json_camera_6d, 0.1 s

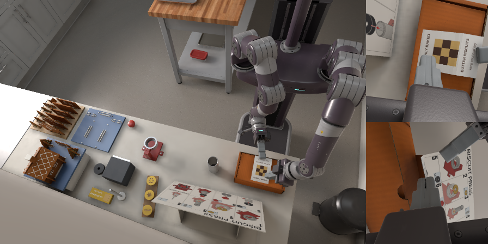R 363 157 1121, -4 89 -46, -15 -46 -88, 0. L 362 228 1031, -34 33 88, 29 -85 43, 0. Base. Camera 2050, -16 -47 -87
{"right": {"position": [0.363, 0.157, 1.121], "rotation": [0.988, -0.036, -0.150, -0.150, -0.459, -0.876], "gripper": 0.000}, "left": {"position": [0.362, 0.228, 1.031], "rotation": [-0.896, -0.398, -0.195, 0.285, -0.854, 0.434], "gripper": 0.000}, "base": [0.000, 0.000, 0.000]}

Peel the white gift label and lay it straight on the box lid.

{"right": {"position": [0.364, 0.160, 1.127], "rotation": [0.988, -0.037, -0.151, -0.151, -0.457, -0.876], "gripper": 0.000}, "left": {"position": [0.335, 0.233, 1.062], "rotation": [-0.896, -0.399, -0.196, 0.285, -0.854, 0.436], "gripper": 0.000}, "base": [0.000, 0.000, 0.000]}
